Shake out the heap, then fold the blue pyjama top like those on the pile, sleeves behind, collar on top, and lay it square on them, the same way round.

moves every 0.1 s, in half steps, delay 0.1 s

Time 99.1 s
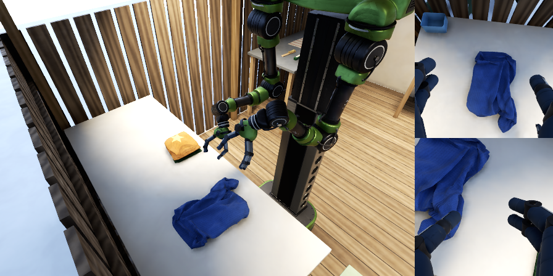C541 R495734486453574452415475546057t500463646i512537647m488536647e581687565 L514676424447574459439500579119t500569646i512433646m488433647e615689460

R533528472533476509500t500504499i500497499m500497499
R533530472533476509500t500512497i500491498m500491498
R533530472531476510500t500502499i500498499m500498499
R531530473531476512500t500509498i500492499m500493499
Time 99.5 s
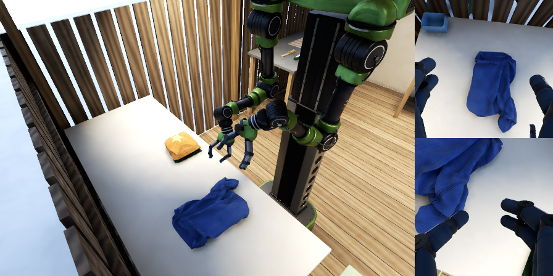C541 R500739482454579460412464530036t500475644i512528646m488527646e576687566 L514676424447574459439500579119t500569646i512433646m488433647e615689460

R531532473531474512500t500497501i500499501m500500501
R531532471530474508500t500503500i500498500m500498500
R531534471530472506500t500496502i500501501m500502501
R531534471529470502500t500497501
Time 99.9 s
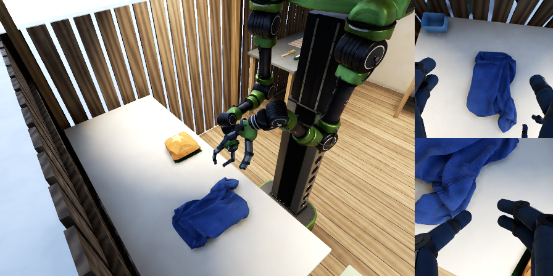C541 R504744478455583467411456511031t500476644i512525646m488525646e570688565 L514675424447574459439500579119t500569646i512433646m488433647e615689460

R531536471527468500500
R531536471526468498500
R531540471526468498500
R531542471526468496500
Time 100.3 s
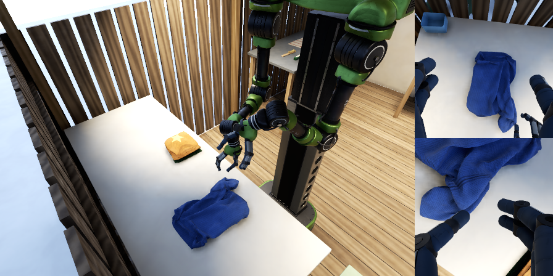C541 R509750473459587472411455489036t500473645i512526647m488526647e565689560 L514676424447574459439500579119t500569646i512433646m488433647e615689460

R530542469526468496500
R528540469526470496500
R525538472524472499500
R522532477520478498500
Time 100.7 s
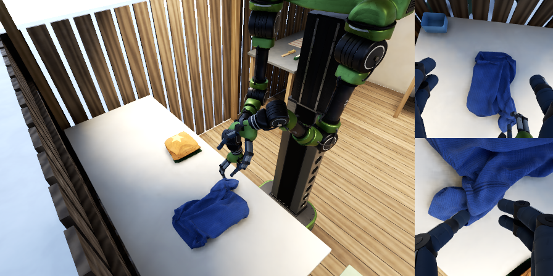C541 R513757469465591479414459469036t500473645i512526647m488526647e559690552 L514675424447574459439500579119t500569646i512433646m488433647e615689460

R517524484514482499500
R512514489
hold
hold
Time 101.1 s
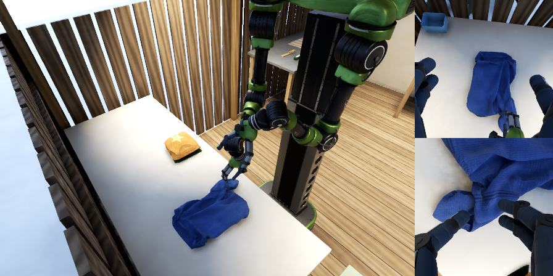C541 R516761466467593483418462458036t500473645i512526647m488526647e557689546 L514676424447574459439500579119t500569646i512433646m488433647e615689460

hold
hold
R498506500
R496512499
R493522497
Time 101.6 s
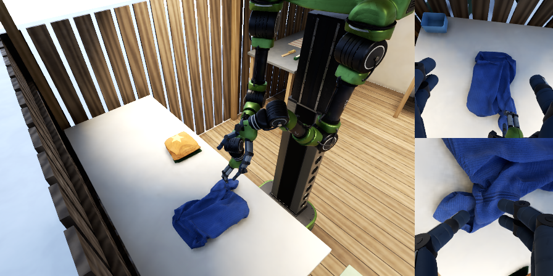C541 R516761466467593482418462457036t500473645i512526647m488526647e556689545 L514675424447574459439500579119t500569646i512433646m488433647e615689460

R490530494
R490538492
R488542490
R488542490
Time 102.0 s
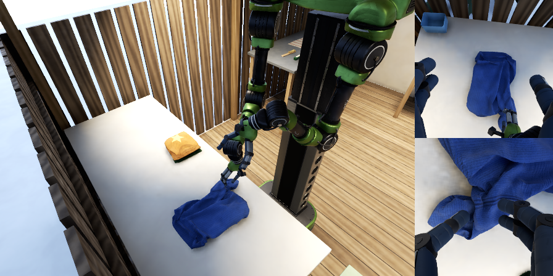C541 R514766464467593483418463457036t500473645i512526647m488526647e555689543 L514675424447574459439500579119t500569646i512433646m488433647e615689460

R488540492
R490534494
R493526495
hold
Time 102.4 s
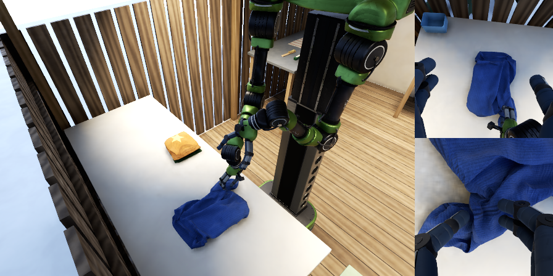C541 R512773463467593483418463457036t500473645i512526647m488526647e553688539 L514675424447574459439500579119t500569646i512433646m488433647e615689460

hold
R500502500
hold
hold
hold
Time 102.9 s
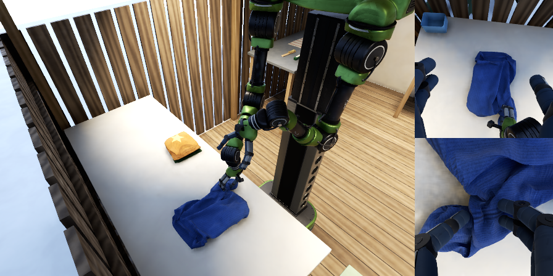C541 R512774463467593482418462457036t500473645i512526647m488526647e553688538 L514675424447574459439500579119t500569646i512433646m488433647e615689460

Rt500504500i500495500m500496500
Rt500505500m500495500
Rt500505500i500495500m500495500
Rt500505500i500495500m500495500
Rt500505500i500495500m500495500
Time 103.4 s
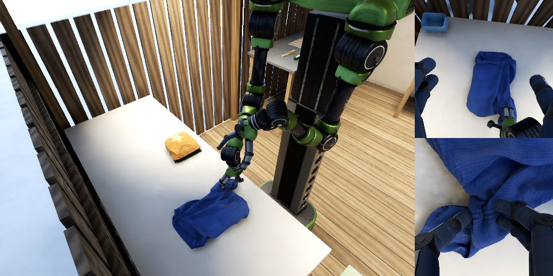C541 R512774463467593482418462457027t500477645i512521647m488522647e553688538 L514676424447574459439500579119t500569646i512433646m488433647e615689460

Rt500505500i500495500m500495500
Rt500505500i500494500m500495500
Rt500505500i500494500m500495500
Rt500505500i500494500m500495500
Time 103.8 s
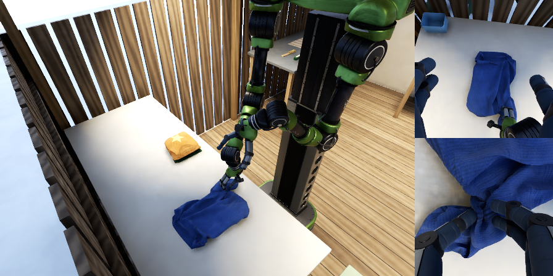C541 R512774463467593482418462457016t500483645i512516647m488516647e553688538 L514675424447574459439500579119t500569646i512433646m488433647e615689460

Rt500505500i500494500m500495500
Rt500505500i500494500m500495500
Rt500505500i500494500m500495500
Rt500505500i500494500m500494500
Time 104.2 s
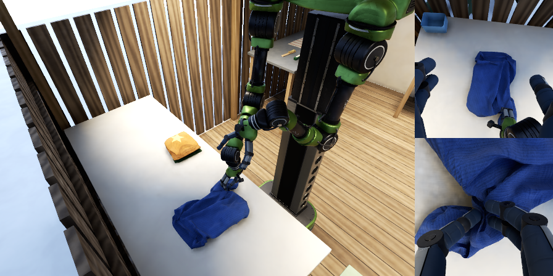C541 R512774463467593482418462457004t500489646i512509647m488511647e553688538 L514675424447574459439500579119t500569646i512433646m488433647e615689460

Rt500506500i500493500m500494500
Rt500506499i500493499m500494499
Rt500503499m500492499
Rt500508496i500492496m500493497
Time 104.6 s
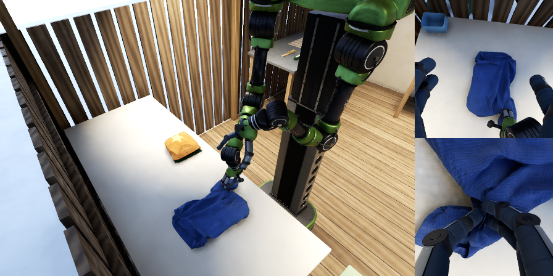C541 R512774463467593482418462457000t500491647i512505649m488507648e553688538 L514675424447574459439500579119t500569646i512433646m488433647e615689460

Rt500517492i500485493m500486494
Rt500526486i500479489m500480490
Rt500527484i500478488m500479488
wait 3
R500492500
R500484500500500502500
R498474500499500504500
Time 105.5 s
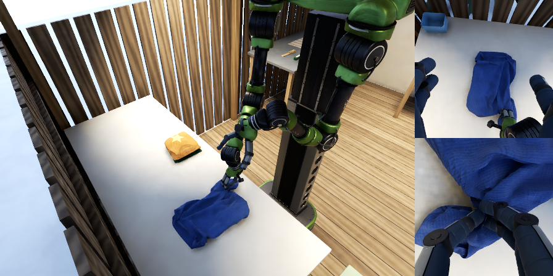C541 R512774463467593482418462457000t500493646i512503648m488506647e553688538 L514675424447574459439500579119t500569646i512433646m488433647e615689460

R496464499497500507500
R494456499495500507500
R494450499495500507500
R494450499495500507500
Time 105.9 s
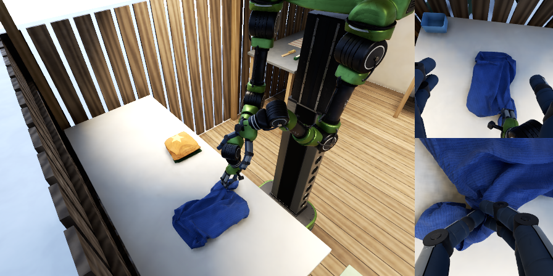C541 R511769462464591481419459458000t500493646i512503648m488506647e554689540 L514675424447574459439500579119t500569646i512433646m488433647e615689460

R493452497497500507500
R493460497497500507500
R496468499
R498480500499500504500
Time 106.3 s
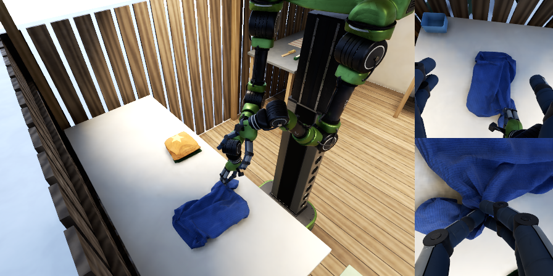C541 R509762462461590480420456459000t500493646i512503648m488506647e555689542 L514675424447574459439500579119t500569646i512433646m488433647e615689460

hold
hold
hold
hold
hold
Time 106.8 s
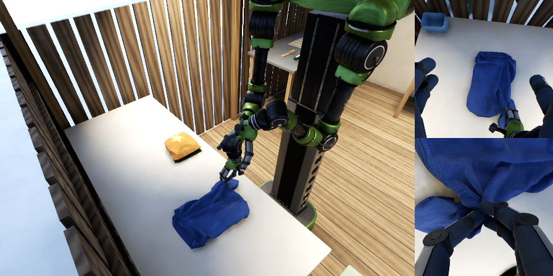C541 R509760462460589479421455459000t500493646i512503648m488506647e555689543 L514675424447574459439500579119t500569646i512433646m488433647e615689460

R496488501497500503500 L504500499498500502500t500505500i500495500m500494500
R490476500495498505500 L510500498497502505500t500506500i500493500m500493500
R479456498492498510500 L515500493495506507500
R471442496491496514500 L523500491494508511500
R462426494490494519500m500480489 L526502486493510514500
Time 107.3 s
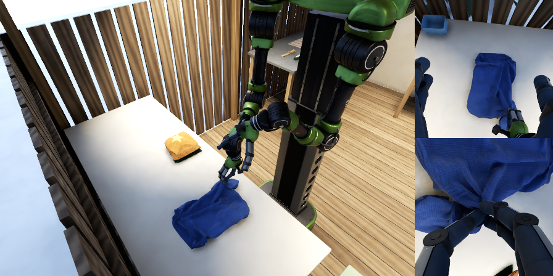C541 R507756461457587477423451459000t500493646i512503648m488506647e556689544 L515676423445573459440500580126t500575645i512426646m488426647e617689460

R458418495489494523500 L528502486491510516500
R456412493487494523500 L530504485489510517500
R454410494485494524500 L528504486489510517500
R453408492485494524500 L528504486489510517500
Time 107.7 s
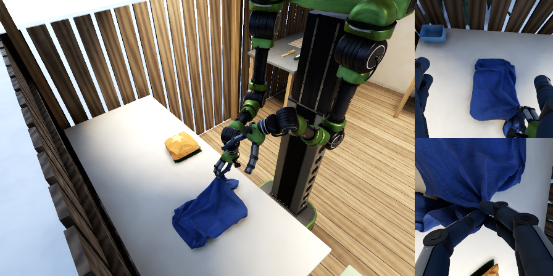C541 R500744460449581470430441460000t500493646i512503647m488506647e557689546 L519676420437566459445499584126t500575646i512426646m488426647e623690463

R455408491487494523500 L526504486489512517500
R455408489487494525500 L524506489489512517500
R455408489487494525500 L522506489489512517500
R454408487485494526500 L521506491489510517500
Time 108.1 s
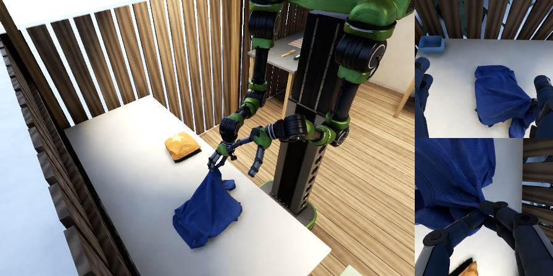C541 R493729458441571462439430463000t500493646i512503647m488506647e557689547 L522677418428557460451499587126t500575646i512426646m488426647e630690467

R456408487485494524500 L519506494489510517500
R458408487485494524500 L518506496489510517500
R458408487487494523500 L516506497491512516500
R456408485486494521500 L512506497492512518500
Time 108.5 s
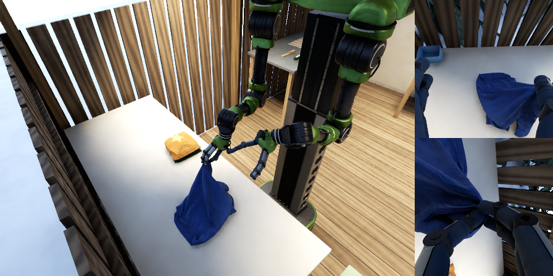C541 R486715456434560455450420467000t500493646i512503647m488505647e557689547 L525678417422549462456500590126t500575646i512426646m488426647e635689472

R455408483486494519500 L512508497494512518500
R453408483484494520500 L510510498494512518500
R455410483486494519500 L512512497494512518500
R455408483486494519500 L512512499494514518500
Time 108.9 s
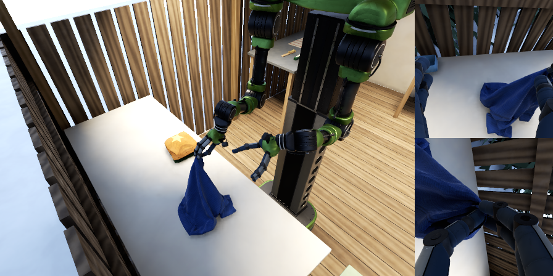C541 R478701453430549449460413472000t500493646i512503647m488505647e555689544 L526679416415540465462499592126t500575646i512426646m488426647e637689475

R455408481486494519500 L510512500494514518500
R455408481484496520500 L510512500494514518500
R457408481484496520500 L508514500494512518500
R459408480484496520500 L508514500494512518500
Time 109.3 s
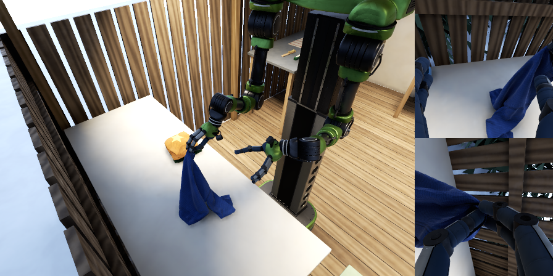C541 R472689450427539444468408477000t500493646i512502647m488505647e551688541 L527680416410531470468499595126t500575646i512426646m488426647e638688478

R461406482486494519500 L508514500494512518500
R463406481486494519500 L508514500494512518500
R466404483486494519500 L507514503494514518500
R470404482486494519500 L507514503494514520500
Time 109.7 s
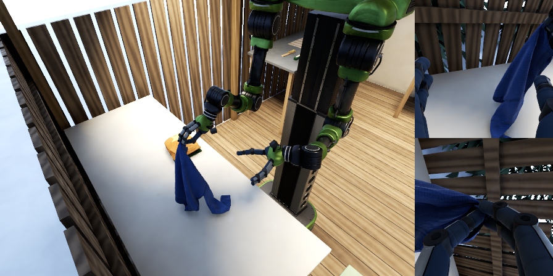C541 R465674446426527439479404483000t500493646i512502647m488505647e547687536 L528683416406522475475499597126t500575646i512426646m488426647e638688479

R472402484485496517500 L505514503496516521500
R476402485485496517500 L505512503496516521500
R479402486485496516500 L503512505498518521500
R481400486485496516500 L502512508496520521500
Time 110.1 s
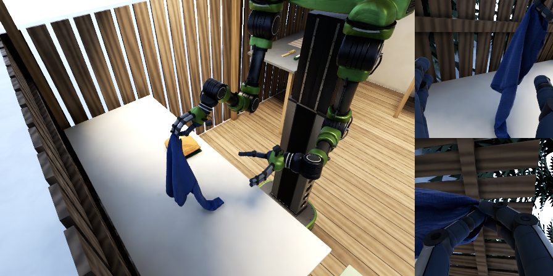C541 R460657443425514435489401491000t500493646i512502647m488505647e543685531 L528685417402509484484499599126t500575646i512426646m488426647e636688478

R481400488485496516500 L502514508498520521500
R483404489487498515500 L500514508498520521500
R486412491489498515500 L498512509498518519500
R490426494490498512500 L498508509498514517500
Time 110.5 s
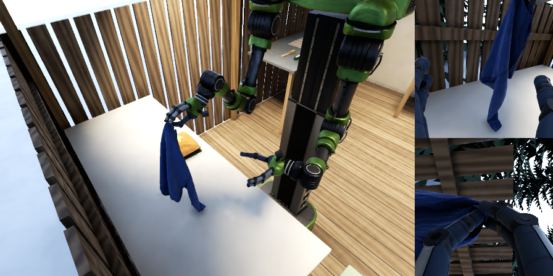C541 R457644441426505433496400497000t500493646i512502647m488505647e538683526 L528687418400499493493499600126t500575646i512426646m488426647e634689475

R493442495492498510500 L500506508499510513500
R498462498
L501500506499504504500
hold
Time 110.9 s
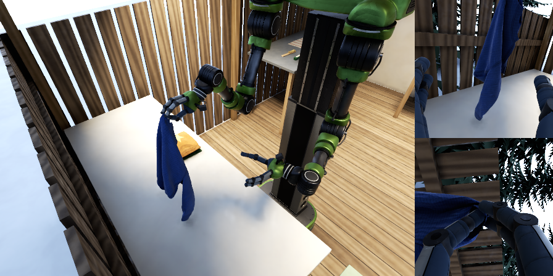C541 R456633439426497432502400502000t500493646i512502647m488505647e535681523 L528688419400491500500500600126t500575646i512426646m488426647e632689473

hold
hold
hold
hold
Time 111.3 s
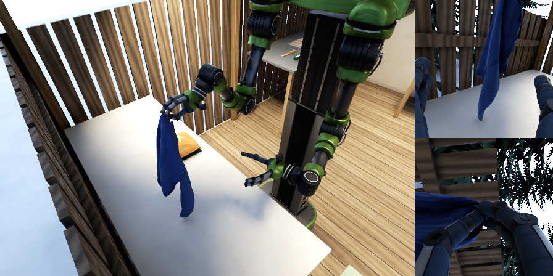C541 R456633439426497432502400502000t500493646i512502647m488505647e534681522 L528688419400491501501500600126t500575646i512426646m488426647e632689473

L500500502
hold
hold
hold
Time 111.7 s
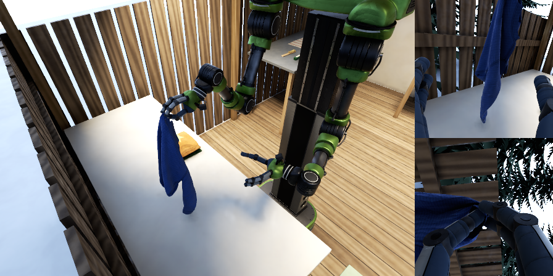C541 R456633439426497432502400502000t500493646i512502647m488505647e534681522 L528688419400491501501500600126t500575646i512426646m488426647e632689472

hold
hold
hold
hold
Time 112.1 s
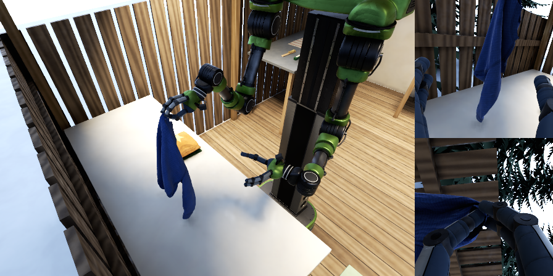C541 R456633439426497432502400502000t500493646i512502647m488505647e534681522 L528688419400491501501500600126t500575646i512426646m488426647e632689472

hold
hold
hold
hold
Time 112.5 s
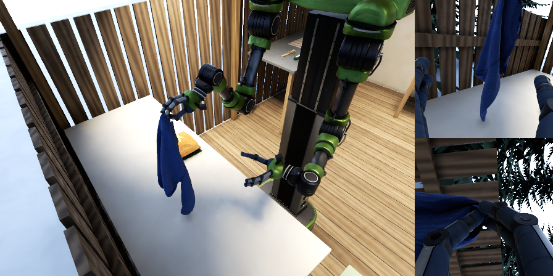C541 R456633439426497432502400502000t500493646i512502647m488505647e534681522 L528688419400491501501500600126t500575646i512426646m488426647e632689472

hold
hold
hold
hold
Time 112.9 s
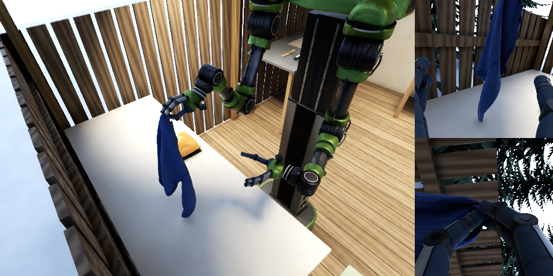C541 R456633439426497432502400502000t500493646i512502647m488505647e534681522 L528688419400491501501500600126t500575646i512426646m488426647e632689472

hold
hold
hold
hold
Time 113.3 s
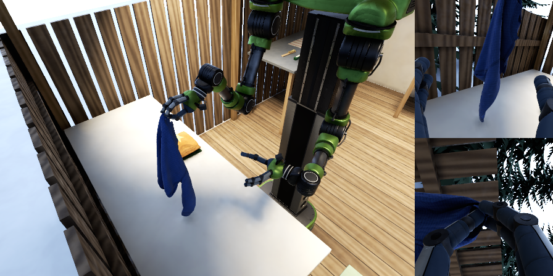C541 R456633439426497432502400502000t500493646i512502647m488505647e534681522 L528688419400491501501500600126t500575646i512426646m488426647e632689472

hold
hold
hold
hold
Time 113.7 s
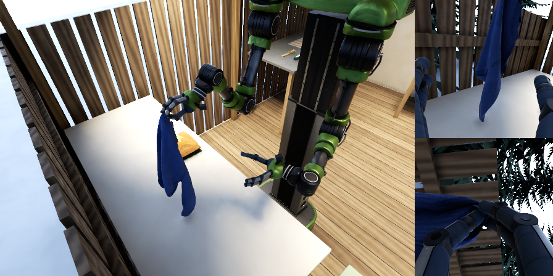C541 R456633439426497432502400502000t500493646i512502647m488505647e534681522 L528688419400491501501500600126t500575646i512426646m488426647e632689472

hold
hold
hold
hold
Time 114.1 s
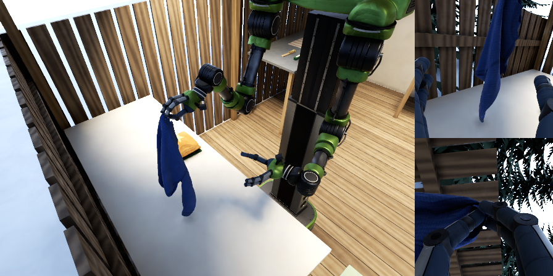C541 R456633439426497432502400502000t500493646i512502647m488505647e534681522 L528688419400491501501500600126t500575646i512426646m488426647e632689472

hold
hold
hold
hold
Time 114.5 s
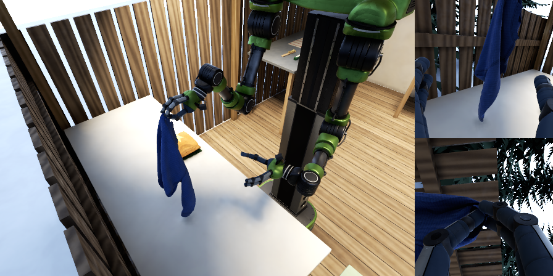C541 R456633439426497432502400502000t500493646i512502647m488505647e534681522 L528688419400491501501500600126t500575646i512426646m488426647e632689472

hold
hold
hold
hold
hold
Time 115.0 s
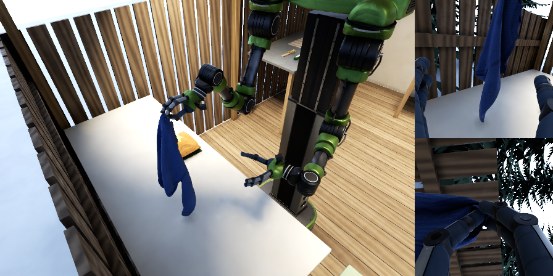C541 R456633439426497432502400502000t500493646i512502647m488505647e534681522 L528688419400491501501500600126t500575646i512426646m488426647e632689472

L492500512500498498500t500497500i500504500m500503500
L482502520502494498500t500488500i500513501m500511500
L465504536501490496500i500512500m500511500
L451506547501486494500t500489499i500511499m500510499
L439508560500482492500t500489499i500510499m500510499
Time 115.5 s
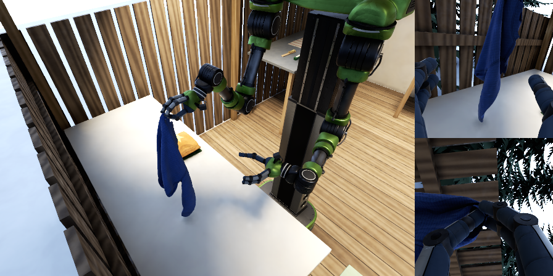C541 R456633439426497432502400502000t500493646i512502647m488505647e534681522 L526688420400492499499500600117t500568646i512434647m488434647e633689473

L430508566502480489500t500489500i500512500m500510500
L425508569502480489500t500488500i500513500m500511500
L423508570502478489500t500487500i500513500m500512500
L421510568502478489500t500488500i500512500m500511500
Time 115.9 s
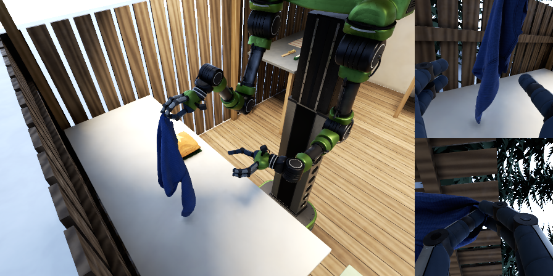C541 R456633439426497432502400502000t500493646i512502647m488505647e534681522 L515690430401497488488499599087t500552645i512450646m488448647e638689475

L421510568502478489500t500495500i500505500m500511500
L418508567502476489500t500495500i500505500m500505500
L416508567501476487500m500505500
L416508565503474487500t500494500i500505500
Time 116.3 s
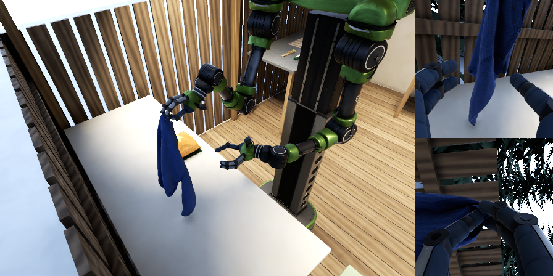C541 R456633439426497432502400502000t500493646i512502647m488505647e534681522 L502692440403503476476499597065t500542645i512460646m488460647e640689471

L415506563504474489500t500498500i500501500m500502500
L419504560504474491500
L426502555504476491500
L438500546503480493500
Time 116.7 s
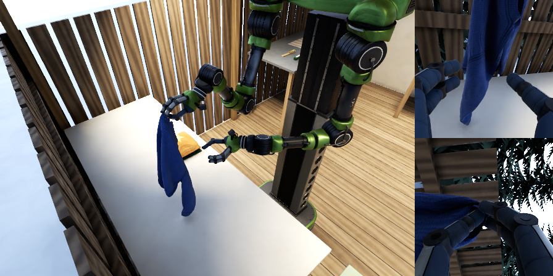C541 R456633439426497432502400502000t500493646i512502647m488505647e534681522 L489694449408510463463500593059t500538645i512463646m488462647e633690466

L452500535503486495500
L472498522502492498500
hold
L497498505
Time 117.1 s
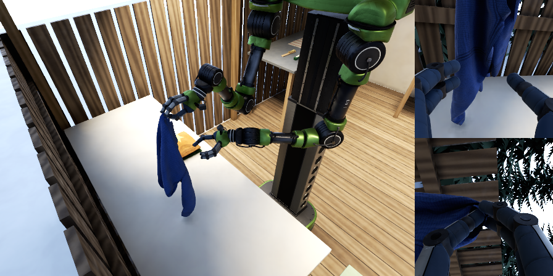C541 R455633439426497432502400502000t500493646i512502647m488505647e534681522 L481694454412513455455500589059t500538645i512462646m488462647e624690465

hold
hold
hold
L494498499502496498500t500496500i500504500m500504500
